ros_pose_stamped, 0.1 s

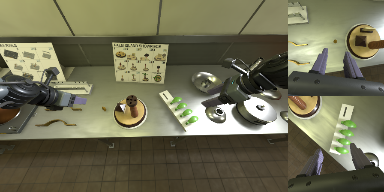R 451 -287 290, 24 29 -93, 78 -63 0, 68. L 476 298 252, 44 -13 -89, -29 -96 0, 40. Base. Camera 231 -2 635, 56 -1 -83, -2 -100 0
right_pose: {position: {x: 0.4513, y: -0.2870, z: 0.2896}, orientation: {x: -0.886, y: -0.423, z: -0.173, w: 0.081}}
right_gripper: {position: 0.0683}
left_pose: {position: {x: 0.4756, y: 0.2976, z: 0.2525}, orientation: {x: 0.961, y: -0.143, z: 0.232, w: 0.035}}
left_gripper: {position: 0.0403}
base: {forward: 0.0000, left: 0.0000, turn_left: 0.000}

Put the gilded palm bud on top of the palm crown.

right_pose: {position: {x: 0.4513, y: -0.2868, z: 0.2893}, orientation: {x: -0.886, y: -0.423, z: -0.173, w: 0.081}}
left_pose: {position: {x: 0.4862, y: 0.2901, z: 0.2054}, orientation: {x: 0.964, y: -0.114, z: 0.237, w: 0.027}}
base: {forward: 0.0000, left: 0.0002, turn_left: 0.000}
